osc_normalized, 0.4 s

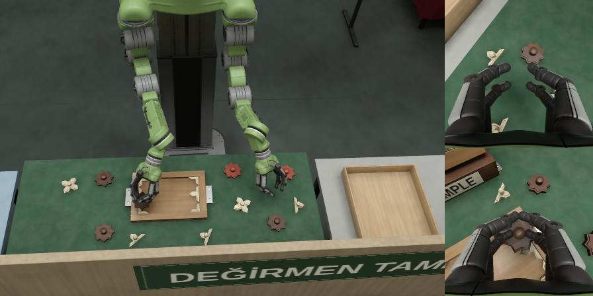R 631 -215 86, 57 -37 -73, -54 -84 1, 0, tips 18 -6 146, 18 7 146, -18 18 146, -18 -18 146. L 631 304 95, 54 30 -79, 48 -88 -1, 27, tips 18 22 146, 18 -22 146, -18 -22 146, -18 22 146. Base. Camera 1506 -63 1674, -56 10 -82, 9 99 5

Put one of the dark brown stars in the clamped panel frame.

[-0.010, 0.113, -0.025, 0.000, 0.000, 0.000, 1.00, 0.000, 0.000, 0.000, 0.000, 0.000, 0.000, 0.000, 0.000, 0.000, 0.000, 0.000, 0.000, 0.000, 0.002, -0.001, 0.000, 0.000, 0.000, 0.56, 0.000, 0.000, 0.000, 0.000, 0.000, 0.000, 0.000, 0.000, 0.000, 0.000, 0.000, 0.000, 0.000, 0.000, 0.000]
